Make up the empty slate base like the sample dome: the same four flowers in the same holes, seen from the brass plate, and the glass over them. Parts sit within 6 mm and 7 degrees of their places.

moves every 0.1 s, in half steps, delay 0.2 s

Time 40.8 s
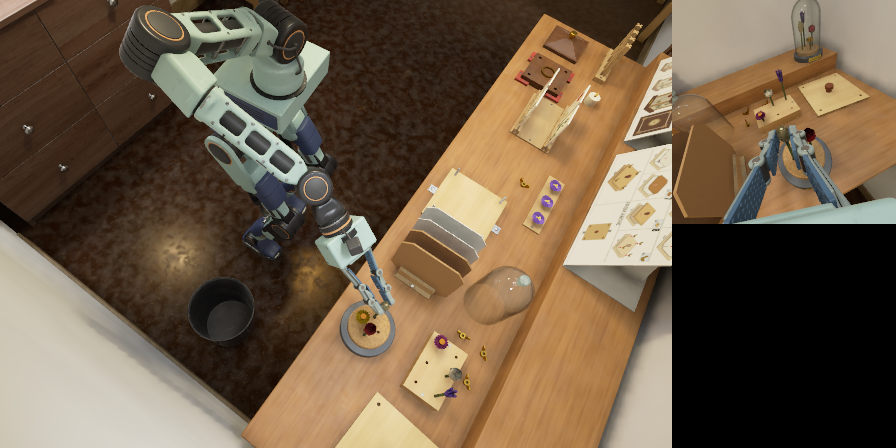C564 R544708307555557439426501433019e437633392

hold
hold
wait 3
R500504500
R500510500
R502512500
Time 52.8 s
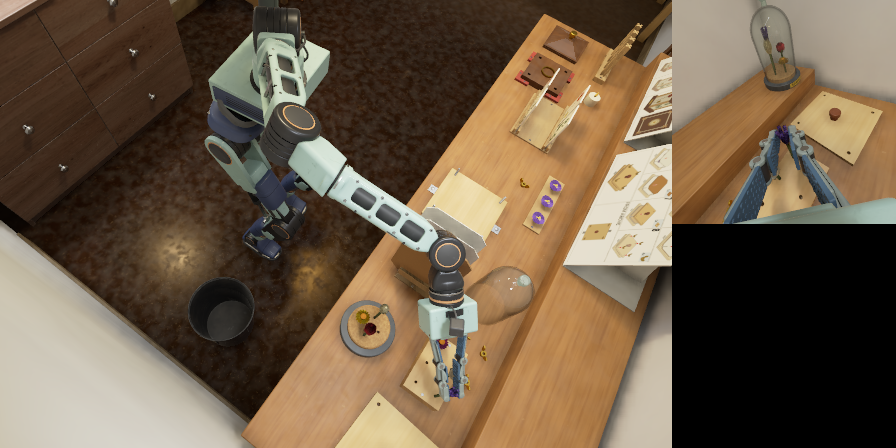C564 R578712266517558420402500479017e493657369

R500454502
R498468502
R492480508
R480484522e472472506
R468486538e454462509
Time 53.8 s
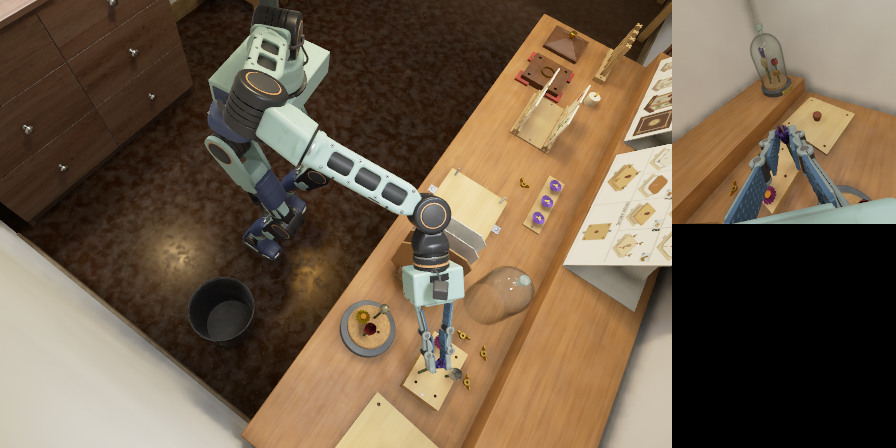C564 R564697282518556419402500479017e473640374

R435502569e436462535
R445510557e450470531
R461518539
R480524522
R494522508
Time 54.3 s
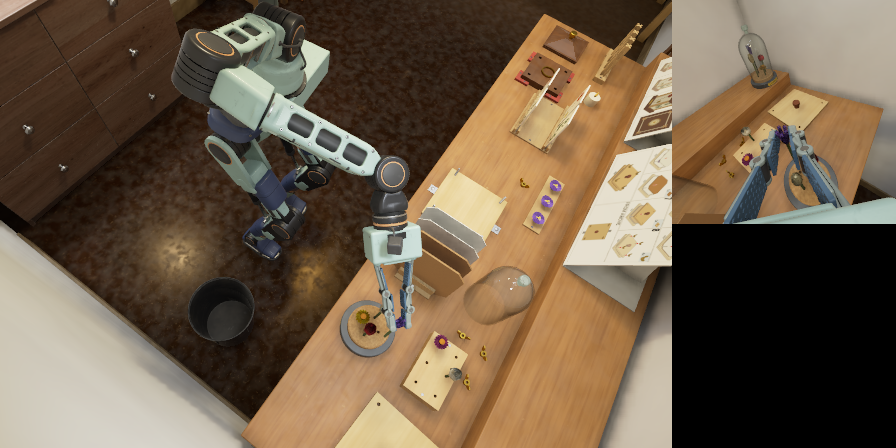C564 R548699298518557420402500479017e456632382

R500516502
hold
hold
hold
hold
R502502500
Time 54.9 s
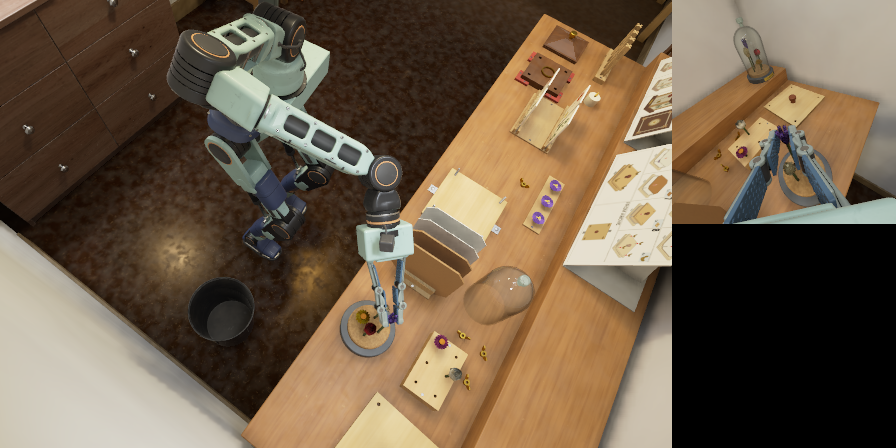C564 R547702299517557420402500479017e456634382

R504504502
R504508504
R504510504
R502512502
R500512500
R500512500
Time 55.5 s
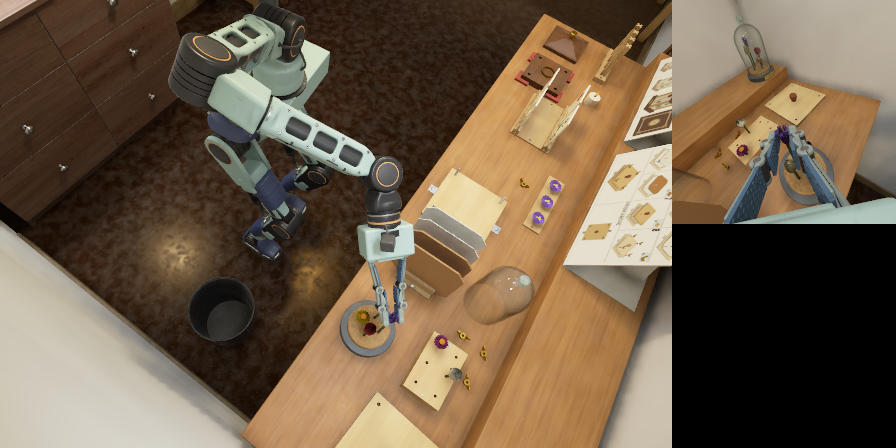C564 R548704300517557420402500479017e457635381

R500512500
R500512500
R500512500
R500510500
R500510500
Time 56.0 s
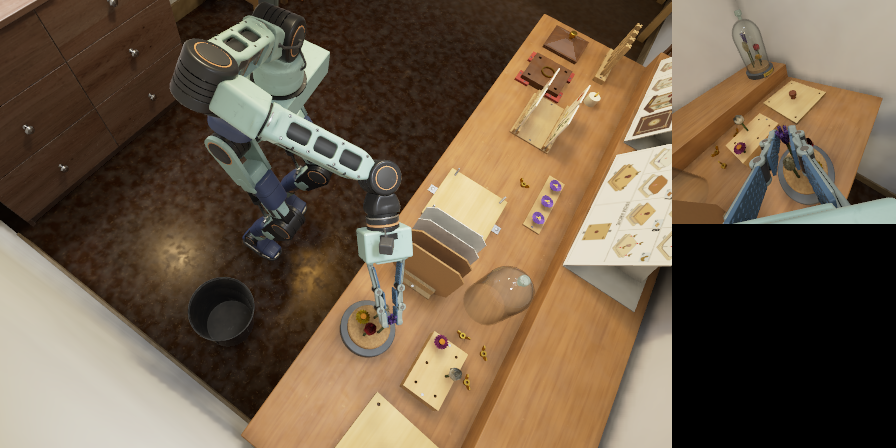C564 R548707300517557420402500479017e457637380

R500512500
R500512500
R500512500
R498512500
R498514500
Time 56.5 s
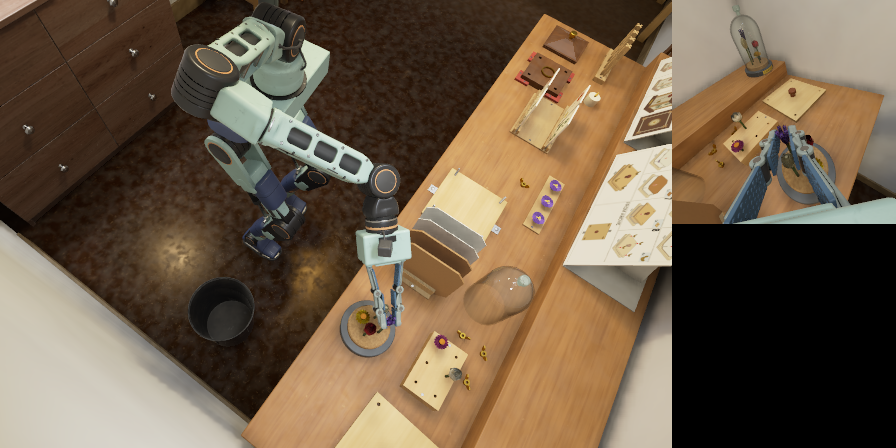C564 R548710300517557420402499479017e457638379

R500500498
hold
hold
hold
hold
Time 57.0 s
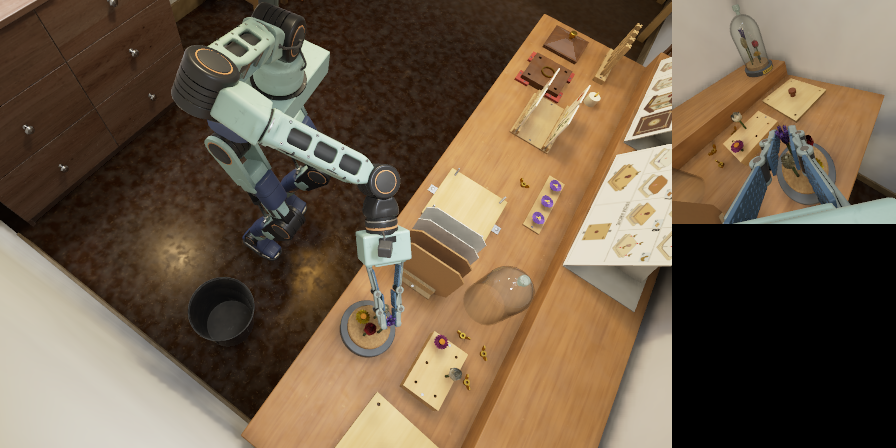C564 R548710299517557420402500479017e457638379

hold
R498502500500500500510
hold
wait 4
R500486500
R500470500
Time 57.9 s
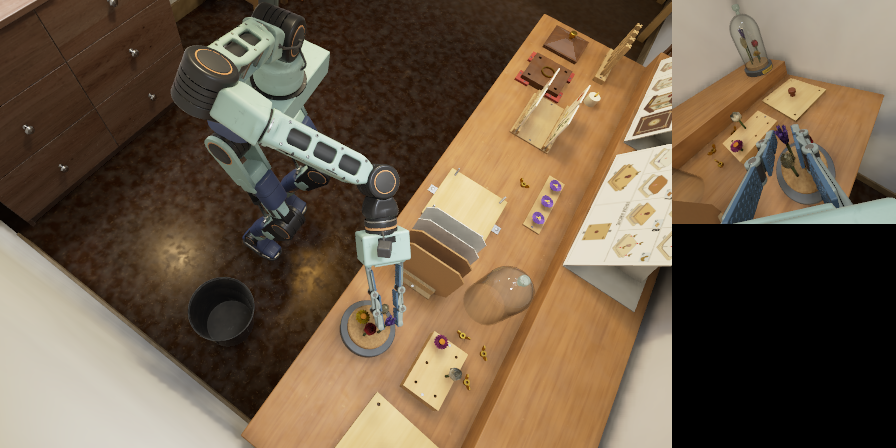C564 R548710299517557420402500479027e457638379

R500460500
R502458500
R508464504500498500500
R518470508500496500500
R538474516500492500500
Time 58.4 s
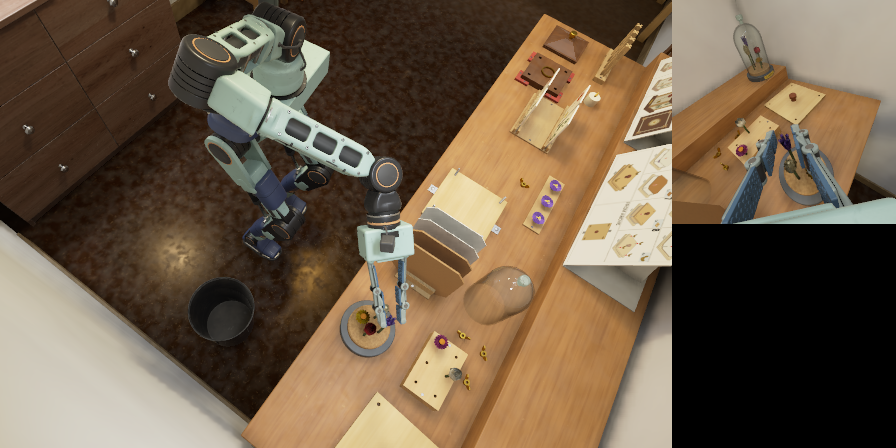C564 R548702300517557420402499479027e456633382

R558474527500486500500
R578474537500480500500
R587476541500476500522
R593478543500470498500
R595478545500468498500
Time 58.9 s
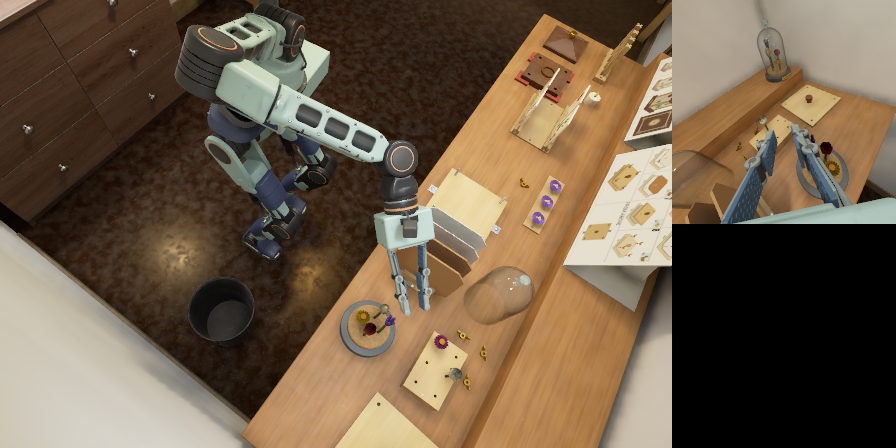C564 R562694307527557423406499467027e462630382

R595480545500468500500
R595482545500470500500
R595482547500472498500
R591482547500474498500
R579486541500478498500
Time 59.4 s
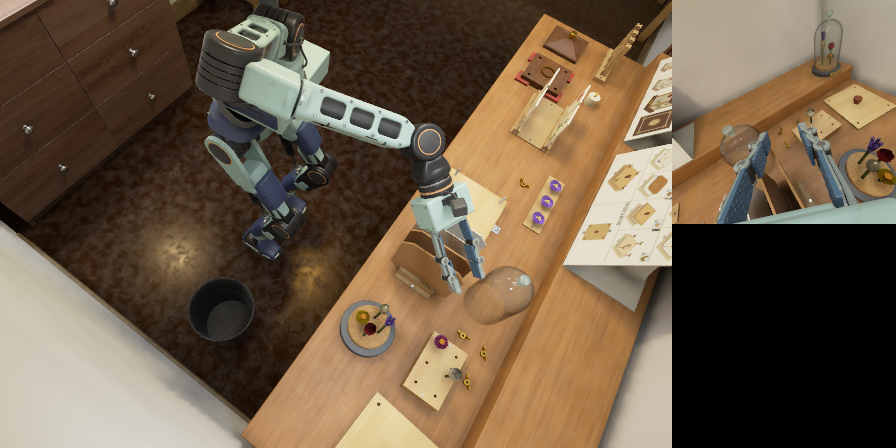C564 R588689319548557433419500442049e471631380

R566488535500484500500
R546492525500490500500
R528494516
R512498508500498498500
hold
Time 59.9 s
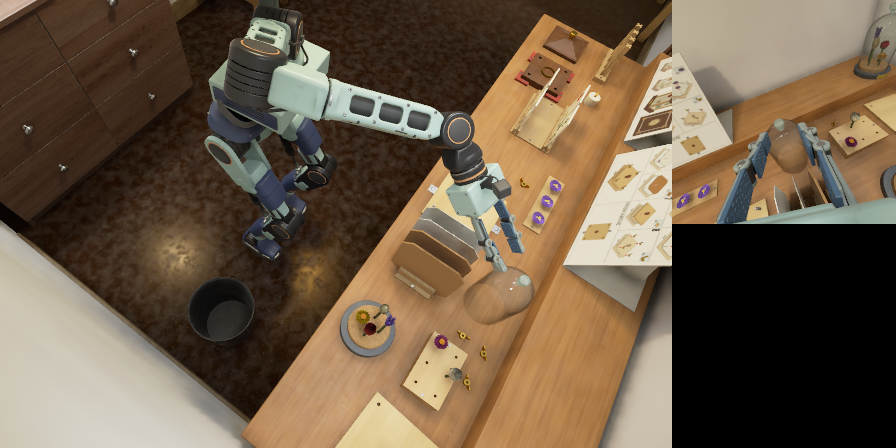C564 R606686329557557441428500430049e479631379

hold
hold
hold
R506506492
R514514484
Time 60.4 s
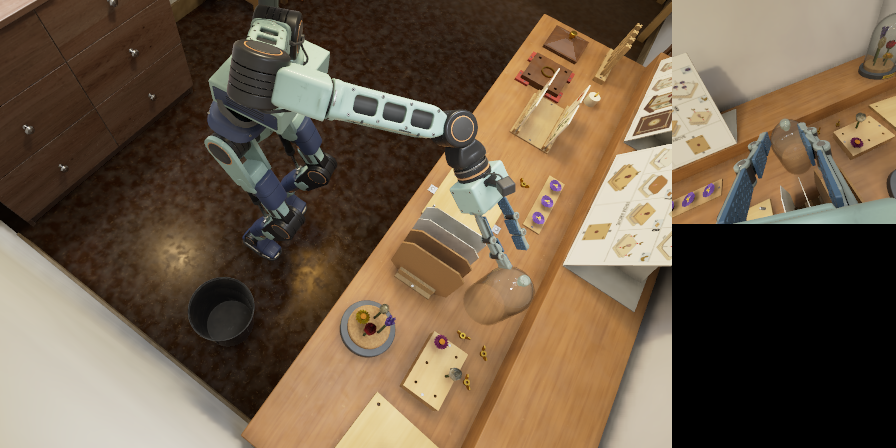C564 R607685330558557441429500430049e479631379

R520524476
R524528472
R526526470498500500500
R526524474
R520518480
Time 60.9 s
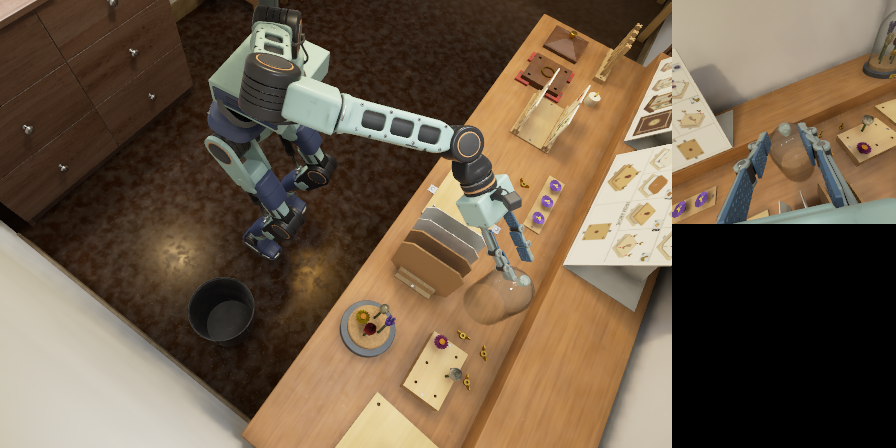C564 R612691323558557441429500430049e485637376

R512514486
R506508492
hold
hold
R500500500500500500463
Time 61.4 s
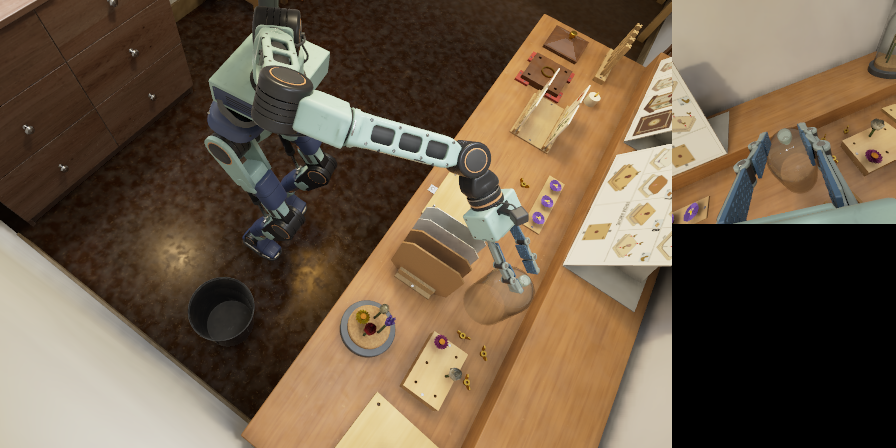C564 R616694320558556441429500430049e489640374

hold
hold
hold
hold
hold
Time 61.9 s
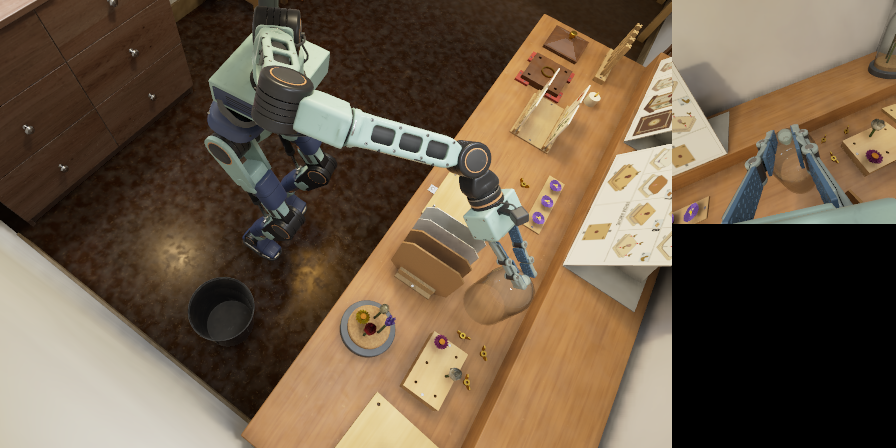C564 R615694320558556441429500430023e489640374

hold
hold
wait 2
R500486500
R500472500
R500450500
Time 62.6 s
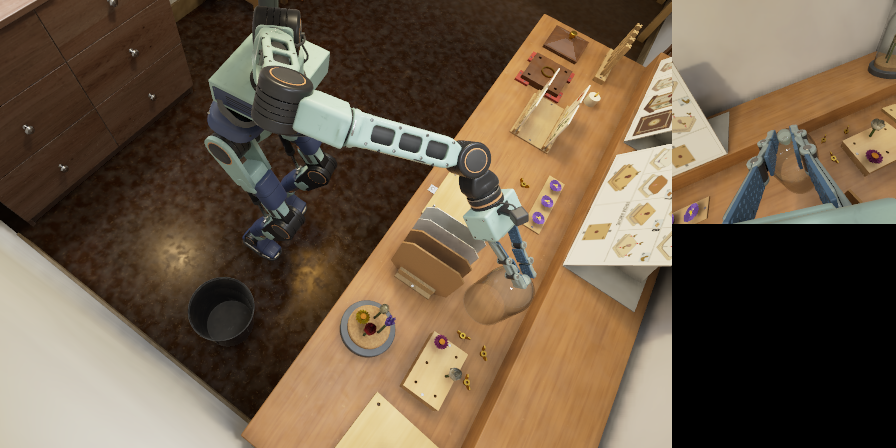C564 R615694320558556441429500430023e489640374

R498438500
R490434490
R480432480498502498500
R464432466496506496500
R451430455494508494500e466472516
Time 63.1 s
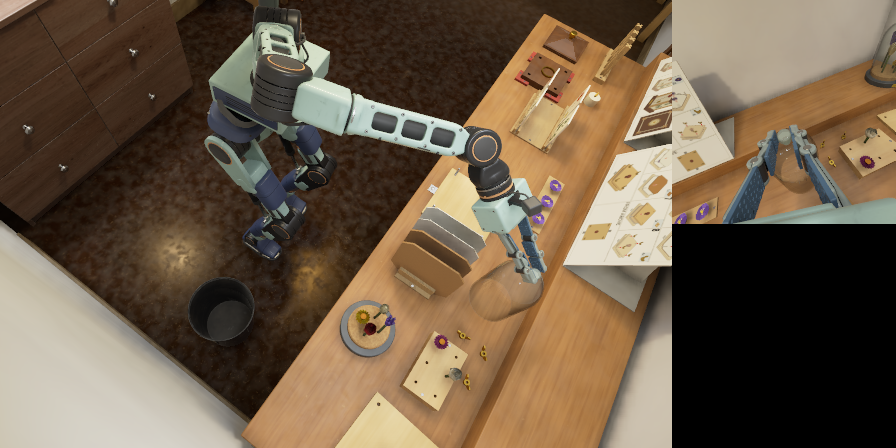C564 R614681319558557441429500430023e487634377

R437430449492510494500
R429428449490512492500
R425434453488514492500
R419438457488516492500
R412442463492516494500
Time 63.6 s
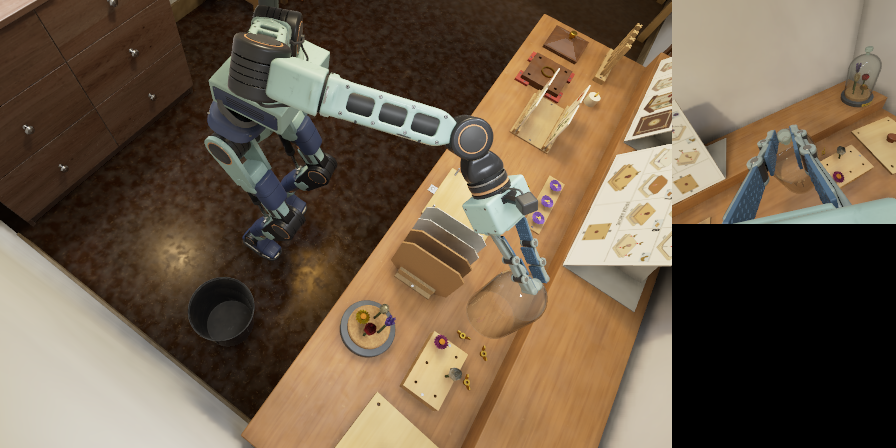C564 R599662306555550433423500437023e475627382

R408446469496516498500
R404452477500516500500
R400458483504518502500
R394464493508518504500
R396474505510516506500
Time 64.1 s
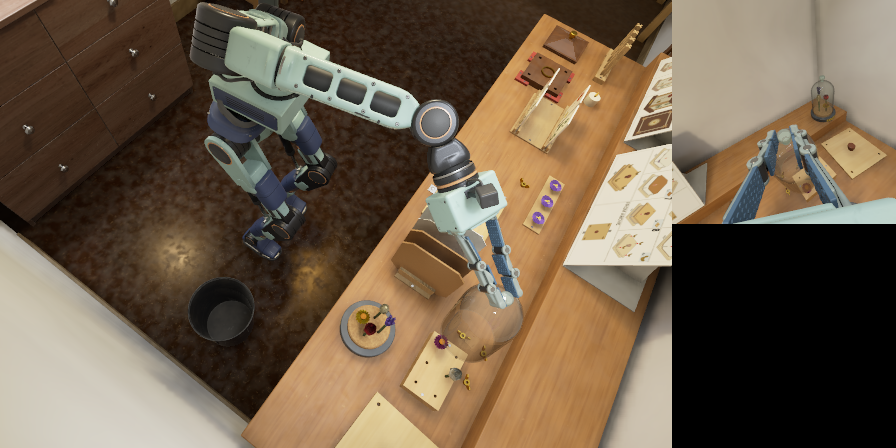C564 R575649297546546424414500449023e462620389

R402486515510514506500
R410498521510512504500
R428510525506510502500
R446518525504508502500
R470522518
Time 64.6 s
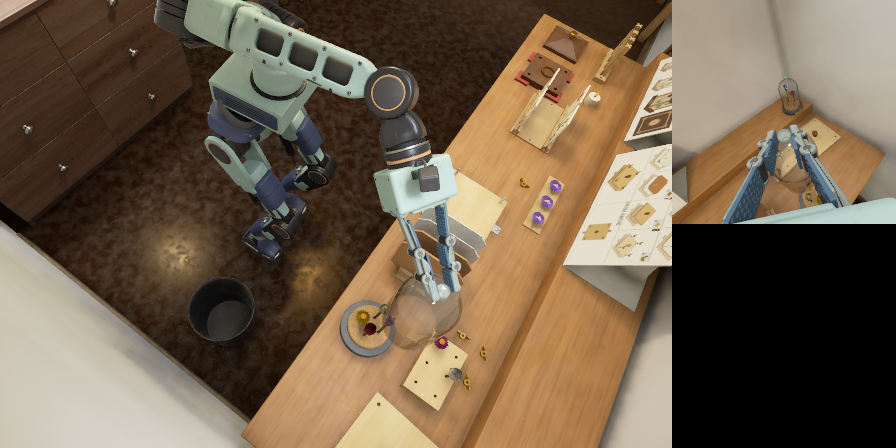C564 R548644300534555424408500460023e449616400

R486522510
R496514502500502500500
R498504502
hold
hold
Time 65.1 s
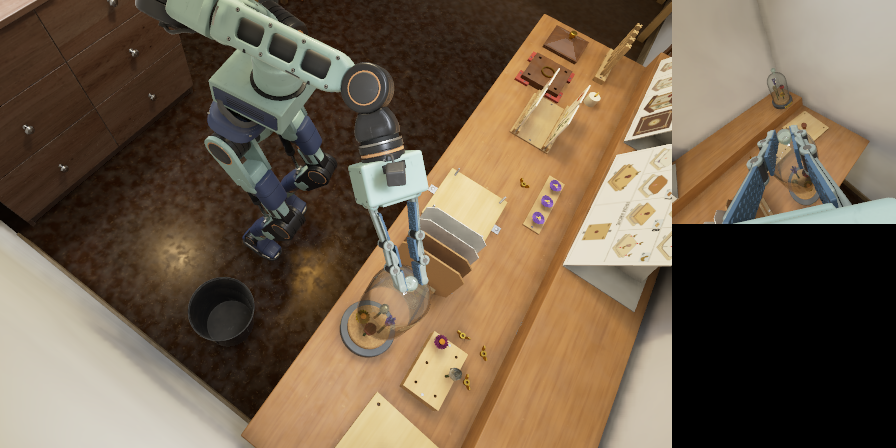C564 R542649303530556423407500463023e446615402

hold
R500510502
R498524504
R498540504
R498552504
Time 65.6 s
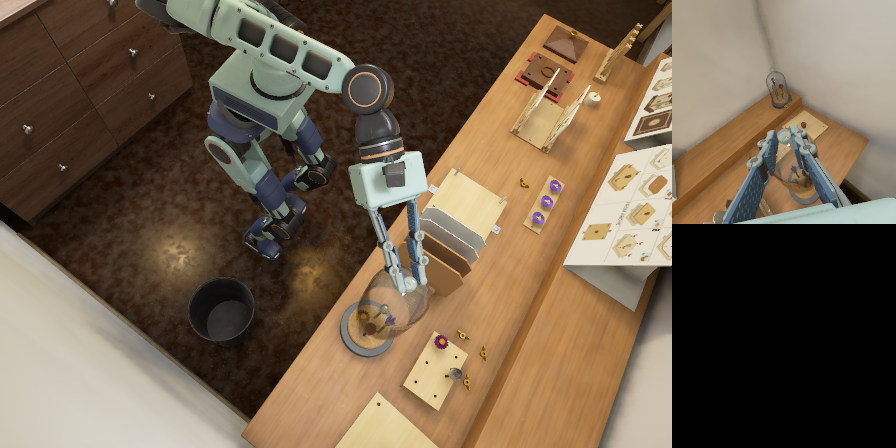C564 R542652303530556423407500463023e445615402

R498562502
R500568502
R500570502
R500568502e494524478
R500562502
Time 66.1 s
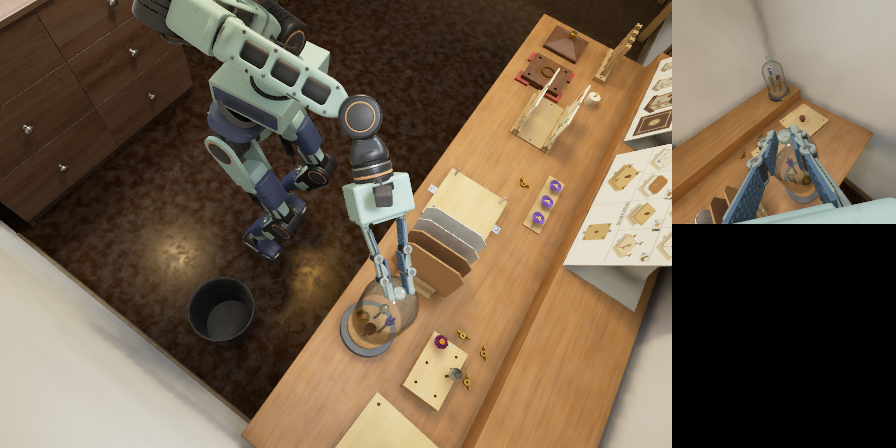C564 R542669303530556423407500463023e444618400

R500556504
R498540504
R498526502
R500512500
hold
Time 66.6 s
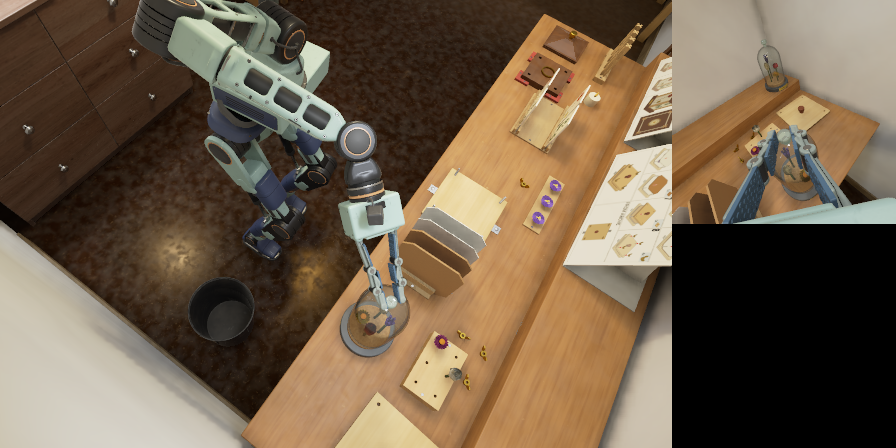C564 R542683303530556423407500463023e443624395

hold
hold
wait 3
R498500500
R498504498
R498508498
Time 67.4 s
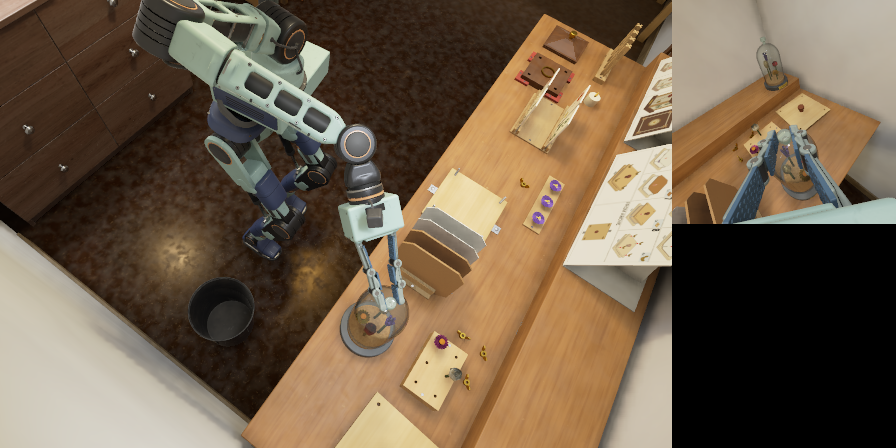C564 R542683303530556423407500463023e443624395

R500510500
R500510502
R500510502
R500510500
R500510500
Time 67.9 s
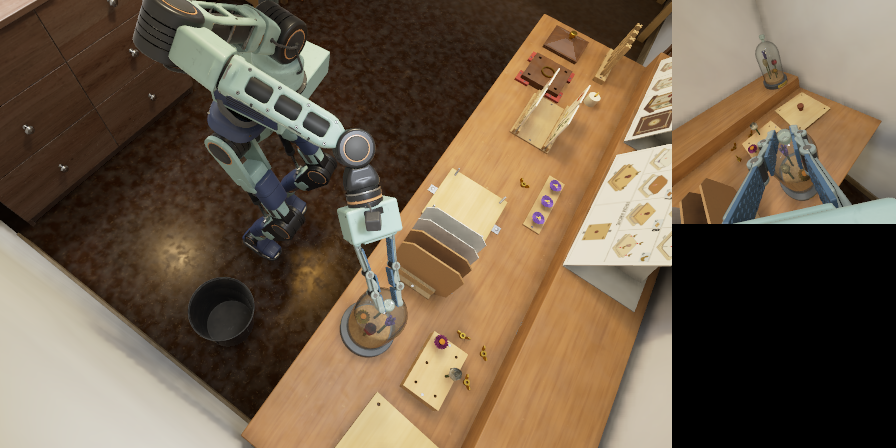C564 R542686303530556423407500463023e443626393

R500508502
R498508502
R498510500
R500510500
R500510502
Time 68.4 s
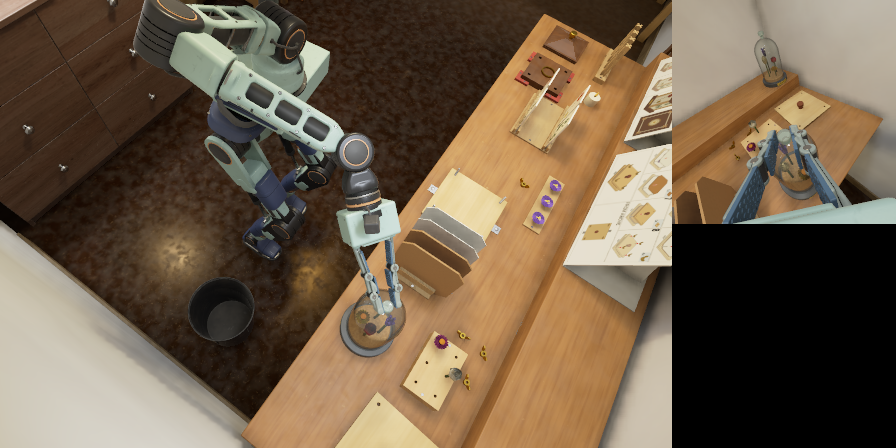C564 R542689303530556423407500463023e443627392

R500510502
R500498500
hold
hold
hold
